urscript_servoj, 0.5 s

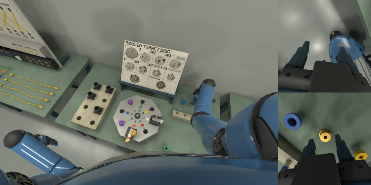R joints 40 25 57 0 -82 -78, 459 -535 853, 0 0 -100, 61 -79 0, 51. L joints 49 1 104 0 -105 -35, 314 488 932, 0 0 -100, 25 -97 0, 74. Torso joints 807. Base. Head -11 58. Camera 97 -13 1718, 52 -10 -85, -20 -98 0
servoj([0.7029, 0.4364, 0.9915, 0.0029, -1.4282, -1.3605]) # right
rq_move(116) # right
servoj([0.8597, 0.0117, 1.8218, -0.0005, -1.8278, -0.6057]) # left
rq_move(53) # left
set_torso([0.807])
set_base([0.000, 0.000, 0.0000])
set_head([-0.1995, 1.0161])

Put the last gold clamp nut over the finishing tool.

servoj([0.7036, 0.4866, 0.8086, 0.0032, -1.2955, -1.3612]) # right
set_base([0.000, 0.000, -0.0001])
set_head([-0.1974, 1.0161])
